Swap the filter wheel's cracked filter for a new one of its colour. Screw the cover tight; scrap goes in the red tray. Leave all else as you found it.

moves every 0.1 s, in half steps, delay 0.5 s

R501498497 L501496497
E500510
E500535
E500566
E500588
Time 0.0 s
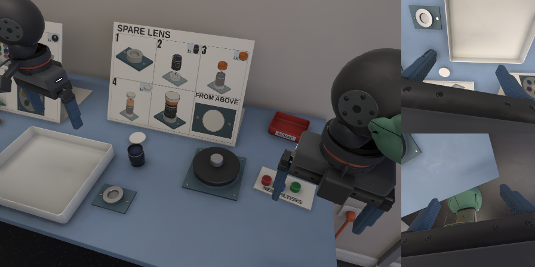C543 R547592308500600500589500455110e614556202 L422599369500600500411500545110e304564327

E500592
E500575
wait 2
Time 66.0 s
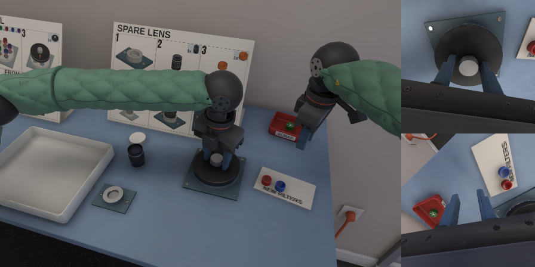C543 R567619373500600500437500422032e594553248 L513633367500600500582500443045e387586367

L497496499501390502500e508482494
L499496498500390500500
L499496498500390500500e510480493
L497496499500392500500
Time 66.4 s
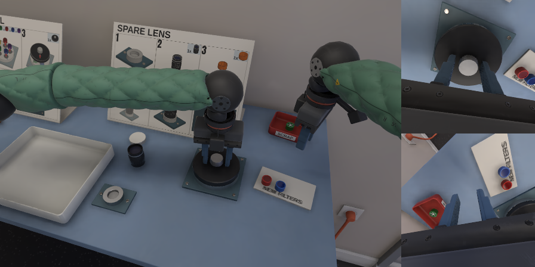C543 R567619372500600500437500422032e594553248 L513633367500600500600500496045e386583366

L499496498500394500500e512478492
L499498498500390500500
L499496498500392500500e514478491
L497498499500390500500
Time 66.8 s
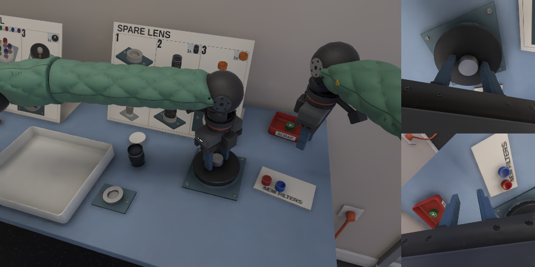C543 R567619373500600500437500422032e593553248 L513633367500600500569500572045e386577365

L499496498500390500500e515474489
L499496498500390500500
L499496498500390500500e516472486
L497498499500388500500
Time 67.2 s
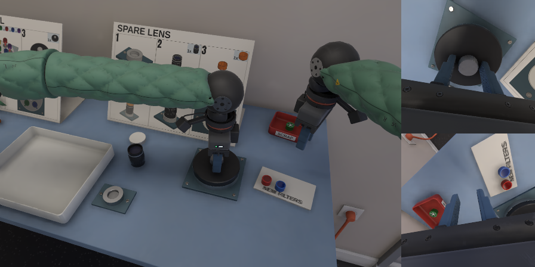C543 R567619372500600500437500422032e593553248 L513633367500600500494500600045e387570362

L497496499500386500500e517470485
L497498499500388500500
L499496498502386499500e522466481
L499496498500388500500
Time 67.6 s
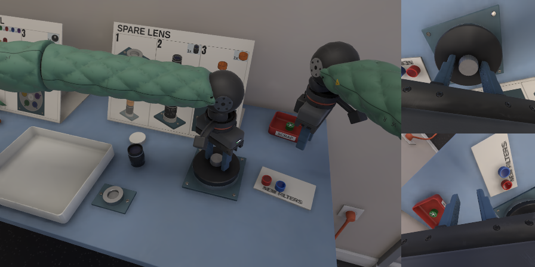C543 R567619372500600500437500422032e593553248 L513633367500600500422500562045e387563359

L498494496500384500500e527464477
L497498499500402500500
L497496499502426499500e524478485
L497498499500458500500
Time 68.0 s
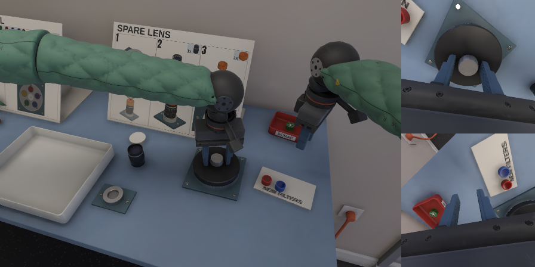C543 R567619372500600500437500422032e593553248 L513633367500600500402500481045e389554354

L499496498500484500500
hold
hold
L497496497500500500460
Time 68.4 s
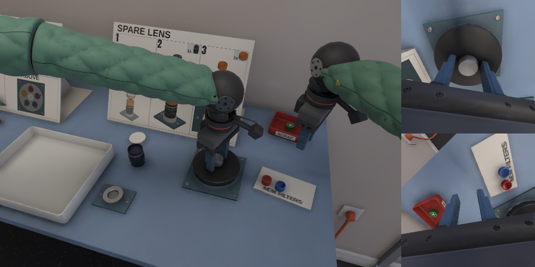C543 R567619372500600500437500422032e593553248 L513633367500600500444500417045e392544348

L497496497500500500460
L499496498500500500460
L499498498500500500463
L499498498500502500500
L499498498500522500500
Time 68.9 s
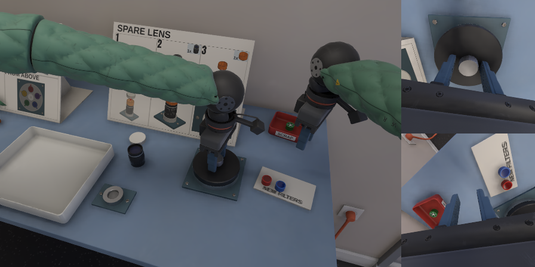C543 R567619373500600500437500422032e593553248 L513633367500600500455500411045e393542347

L499498498500548500500e503532521
L499498498499578498500
L499498498499602498500e496554535
L499498498499614498500
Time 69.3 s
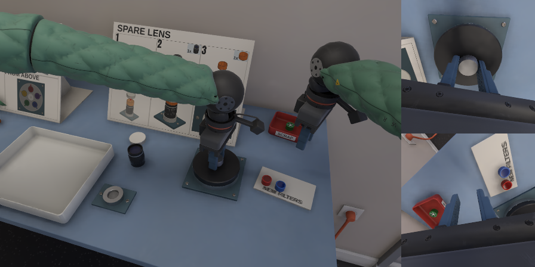C543 R567619373500600500437500422032e593553248 L513633367500600500455500410032e393542347

L499498498499616498500e498558534
L499498498499614498500
L499498498500616500500e503556530
L499498498500614500500e504552527
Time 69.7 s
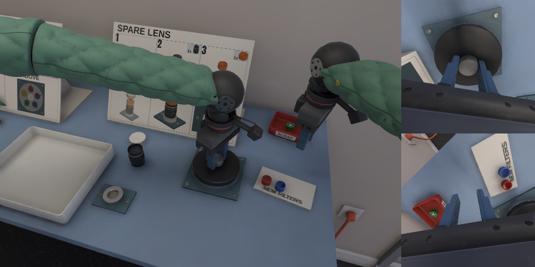C543 R567619372500600500437500422032e593553248 L513633367499600500428500431032e391546350

L499498498500612500500e505548524
L499498498500608500500
L499498498498608501500e507546521
L497498499498608501500
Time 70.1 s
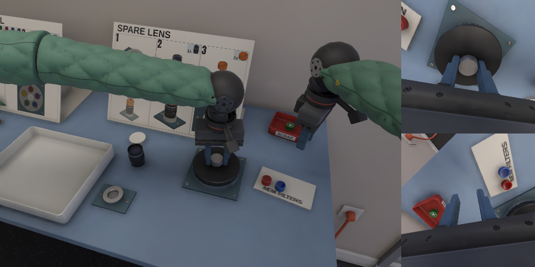C543 R567619372500600500437500422032e593553248 L513633367500600500401500511032e388556355

L497498499500610500500e508546518
L497498499500608500500e509540515
L499498498500608500500
L499498498500608500500e510536513
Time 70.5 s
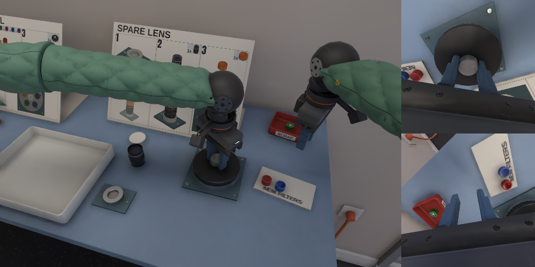C543 R567619373500600500437500422032e594553248 L513633367500600500444500583032e387565360

L497498499500610500500
L497498499500610500500e510538513
L497498499500610500500
L497498499500608500500e511534510
